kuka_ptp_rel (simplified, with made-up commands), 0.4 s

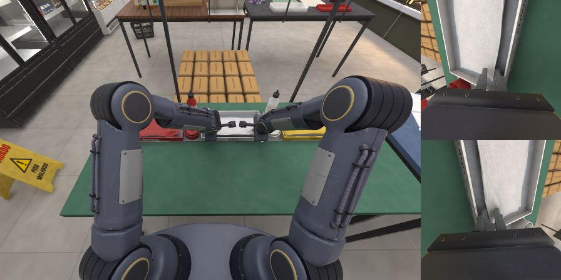R joints -10 38 -15 103 -42 12 -56, 580 -216 24, 50 1 -87, 87 1 50, 16. L joints -23 53 4 92 -70 35 -10, 579 -3 24, 50 0 -86, -86 -1 -50, 16. Torso joints 442. Base. Head 0 52. Camera 49 -1 648, 61 0 -79, 0 -100 0

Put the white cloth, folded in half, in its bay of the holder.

R: PTP_REL {A1 -1.09, A2 -7.76, A3 1.89, A4 3.60, A5 0.75, A6 5.14, A7 -1.16}
R: GRIP(16.2)
L: PTP_REL {A1 -0.87, A2 -6.00, A3 2.41, A4 3.17, A5 3.74, A6 3.76, A7 -2.74}
L: GRIP(16.2)
